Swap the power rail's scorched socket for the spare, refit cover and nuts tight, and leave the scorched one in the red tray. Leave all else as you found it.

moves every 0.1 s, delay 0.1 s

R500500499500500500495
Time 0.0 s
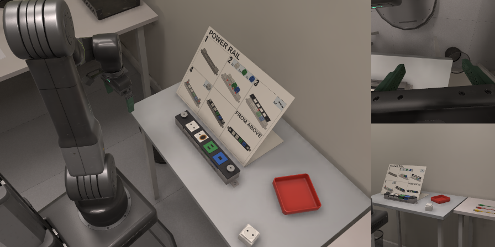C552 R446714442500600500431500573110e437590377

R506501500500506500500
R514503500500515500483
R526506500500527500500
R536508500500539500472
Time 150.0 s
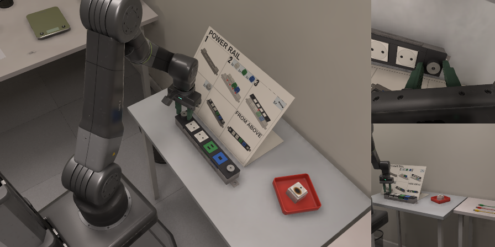C552 R501735443500600500413500549036e463601405

R500499500501447500500
R500499499501447500500
R500499499500447499500
R500500499500447499500
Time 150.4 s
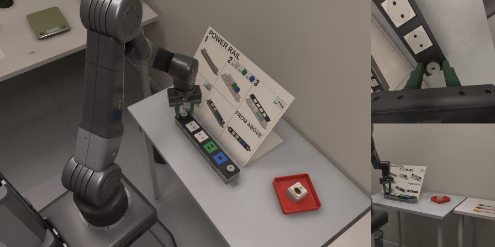C552 R501735444500600500404500473036e463601405

R499500499500448500500
R499499499500448500500
R500499499500447500500
R500499499500447500500
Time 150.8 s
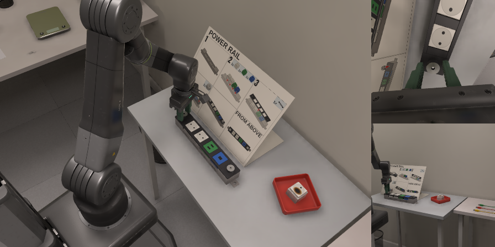C552 R501735444500600500451500413036e463601405

R500500499500448500500
R499500500500449500500
R499499499500458500500
R500499499501470500464
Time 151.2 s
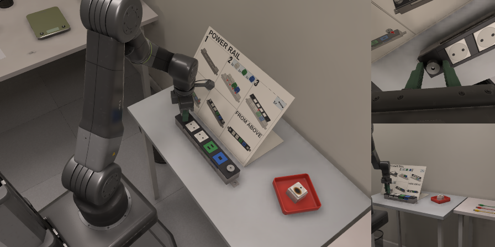C552 R501735444500600500525500403036e463602405

R500499499501483500500
R500500499500493500500
hold
R500499500500501500500
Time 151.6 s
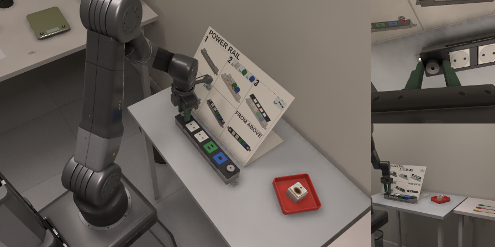C552 R501735443500600500546500411026e463601405

R500500499500508499500
R500500499500517499500
R500500499500532500500
R500500499500546500500
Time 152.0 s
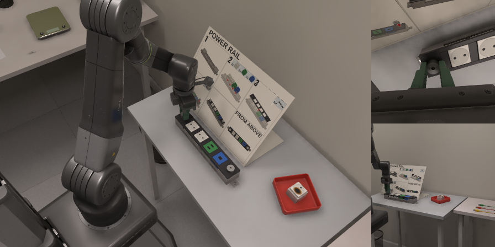C552 R501735444500600500529500404022e463601405

R500500499500552500500
R500500499500553500500
R500500499500553500500
R500500499500553500500
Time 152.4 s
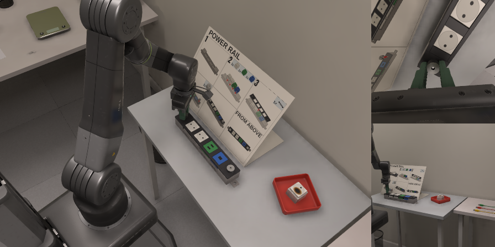C552 R501735444500600500454500411022e463601405

R500500499500553500500
R500500499500552500500
R500500499500552500500
R500500499500553500500
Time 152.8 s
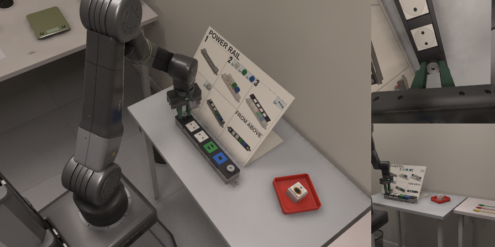C552 R501735444500600500405500470022e463602405

R500500499500553500500
R500500499500553500500
R500500499500553500500
R500500499500553500500
